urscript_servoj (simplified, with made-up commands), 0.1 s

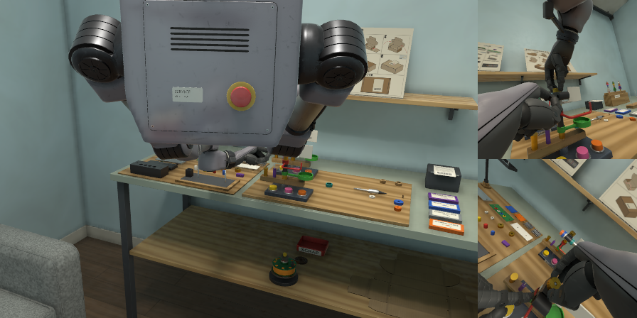R joints 43 -12 64 -18 -72 16, 700 -183 986, -1 1 -100, 98 -18 -1, 18, tips 14 29 125, 22 62 126, 5 62 125, -12 42 57, -27 39 52. L joints 39 -14 40 82 -49 -69, 641 -120 911, 12 -80 -58, -67 37 -64, 0, tips 32 -78 95, 26 -106 124, 5 -40 64, -11 -37 59, -27 -36 54. Torso joints 591. Base. Camera -754 -83 1377, 95 5 -30, 6 -100 2
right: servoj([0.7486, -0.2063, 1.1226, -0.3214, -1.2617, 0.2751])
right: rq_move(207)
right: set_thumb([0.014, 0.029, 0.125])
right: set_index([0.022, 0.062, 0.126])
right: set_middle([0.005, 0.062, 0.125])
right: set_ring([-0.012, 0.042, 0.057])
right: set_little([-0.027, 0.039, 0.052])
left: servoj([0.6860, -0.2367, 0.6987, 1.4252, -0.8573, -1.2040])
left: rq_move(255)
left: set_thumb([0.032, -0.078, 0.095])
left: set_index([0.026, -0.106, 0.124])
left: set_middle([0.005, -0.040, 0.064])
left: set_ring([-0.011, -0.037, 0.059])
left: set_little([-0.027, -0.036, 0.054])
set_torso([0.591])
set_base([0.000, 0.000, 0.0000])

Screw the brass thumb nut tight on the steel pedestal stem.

right: servoj([0.8127, -0.2661, 0.9301, -0.6374, -1.3030, 0.8002])
right: rq_move(247)
right: set_thumb([0.017, 0.042, 0.121])
right: set_index([0.021, 0.055, 0.124])
right: set_middle([0.005, 0.057, 0.123])
right: set_ring([-0.012, 0.042, 0.056])
right: set_little([-0.027, 0.039, 0.051])
left: servoj([0.6883, -0.2362, 0.6950, 1.4281, -0.8568, -1.2068])
left: set_index([0.026, -0.111, 0.121])
left: set_middle([0.005, -0.040, 0.065])
left: set_ring([-0.011, -0.037, 0.058])
set_base([0.000, 0.000, -0.0001])
